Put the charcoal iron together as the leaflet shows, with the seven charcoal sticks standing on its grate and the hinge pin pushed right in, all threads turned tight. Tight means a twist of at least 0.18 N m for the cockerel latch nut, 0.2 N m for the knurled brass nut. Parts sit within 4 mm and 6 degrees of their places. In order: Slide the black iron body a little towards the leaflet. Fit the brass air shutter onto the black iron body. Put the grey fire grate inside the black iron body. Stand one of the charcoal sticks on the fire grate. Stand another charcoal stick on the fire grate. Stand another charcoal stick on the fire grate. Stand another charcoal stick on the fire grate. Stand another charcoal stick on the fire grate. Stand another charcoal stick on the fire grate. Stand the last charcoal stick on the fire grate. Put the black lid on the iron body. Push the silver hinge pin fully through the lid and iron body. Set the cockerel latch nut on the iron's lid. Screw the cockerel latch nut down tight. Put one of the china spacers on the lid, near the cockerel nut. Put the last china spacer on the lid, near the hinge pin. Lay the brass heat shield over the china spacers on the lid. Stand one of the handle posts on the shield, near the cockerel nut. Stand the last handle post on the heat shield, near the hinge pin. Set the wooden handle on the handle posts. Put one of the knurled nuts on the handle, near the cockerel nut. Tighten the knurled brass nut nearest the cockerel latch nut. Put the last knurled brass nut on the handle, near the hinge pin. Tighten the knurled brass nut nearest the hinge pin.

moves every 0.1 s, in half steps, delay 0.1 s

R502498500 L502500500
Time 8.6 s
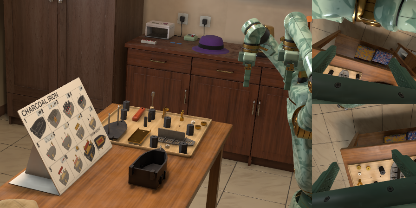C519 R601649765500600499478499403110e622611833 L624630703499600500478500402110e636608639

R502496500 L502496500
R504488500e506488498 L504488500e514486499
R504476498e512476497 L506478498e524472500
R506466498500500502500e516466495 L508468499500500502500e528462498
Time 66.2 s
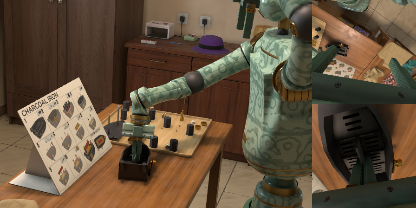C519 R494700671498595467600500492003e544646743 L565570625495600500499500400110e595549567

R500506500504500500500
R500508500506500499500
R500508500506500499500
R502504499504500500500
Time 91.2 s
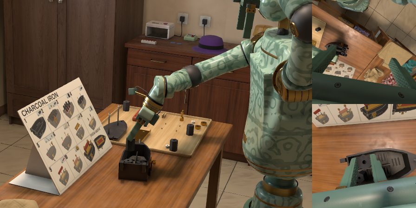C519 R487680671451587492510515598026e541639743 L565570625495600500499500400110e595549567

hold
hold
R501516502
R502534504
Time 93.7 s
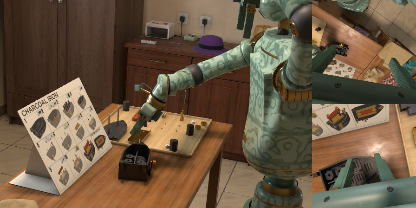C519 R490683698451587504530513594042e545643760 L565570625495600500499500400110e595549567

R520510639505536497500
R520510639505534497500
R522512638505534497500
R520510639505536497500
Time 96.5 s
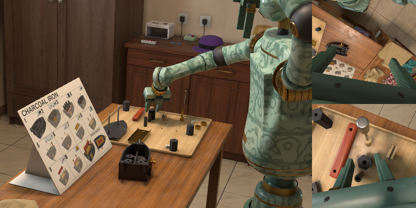C519 R506700803484587546595501531042e579633807 L565570625495600500499500400110e595549567

hold
hold
hold
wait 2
R500474500
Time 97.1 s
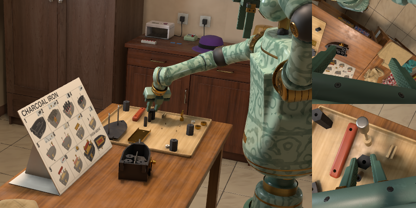C519 R507700803484587546595501531026e579633807 L565570625495600500499500400110e595549567

R500444500
R501410497
R501392484500496500500
R498404445498488501500
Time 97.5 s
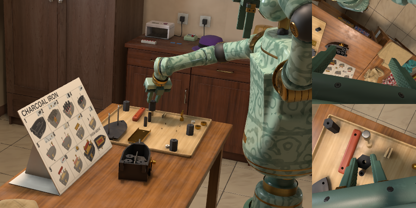C519 R506686802483587546595501531026e580629809 L565570625495600500499500400110e595549567

R494436405498478501500
R490468378499470503500
R489490366499466503500
R490500363498464501500
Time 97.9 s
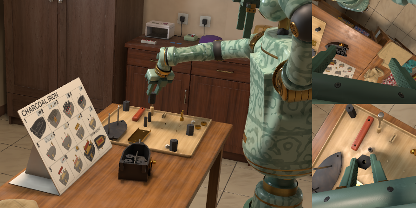C519 R505674782474587541588504548026e575626808 L565570625495600500499500400110e595549567

R492500362496464502500
R491500360497466504500
R491500360497466504500
R492500362495464503500
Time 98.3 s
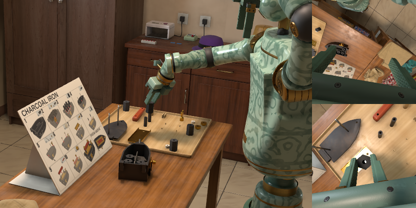C519 R503674752463587532572506569026e564632798 L565570625495600500499500400110e595549567

R492500362495464503500
R492500362496464502500
R491498360496464502500
R491498360495464503500e464526411
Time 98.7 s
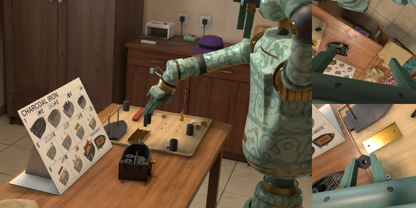C519 R501674722455588519552508585026e552637782 L565570625495600500499500400110e595549567

R493500359495466503500
R493500361495466503500
R493500361495464503500
R493504366495464503500
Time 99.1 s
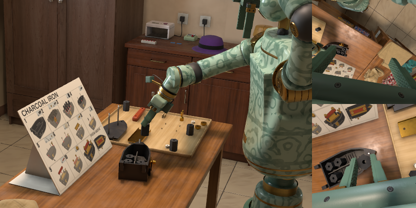C519 R499674692452587504529512595026e544641762 L565570625495600500499500400110e595549567

R495508378495468503500
R498524421496480502500
R499534465496490502500
R498526492
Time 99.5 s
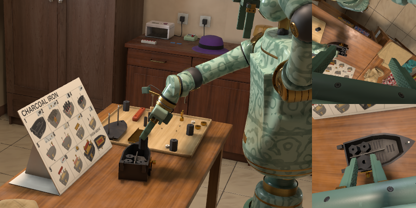C519 R498678671451587493510514599026e542642745 L565570625495600500499500400110e595549567

hold
R501502502
hold
R501500502
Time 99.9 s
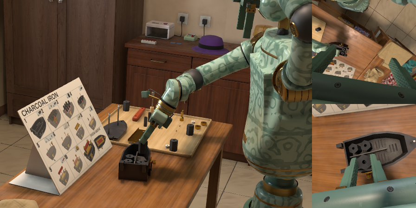C519 R498680670451587492509515598026e543644745 L565570625495600500499500400110e595549567

hold
R499498503
hold
R501498502
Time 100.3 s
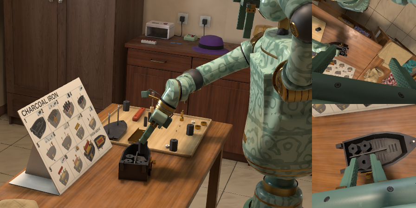C519 R498680671451587492510515598026e543644745 L565570625495600500499500400110e595549567

hold
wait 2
R501516502
R501534502
R501544502500498500500
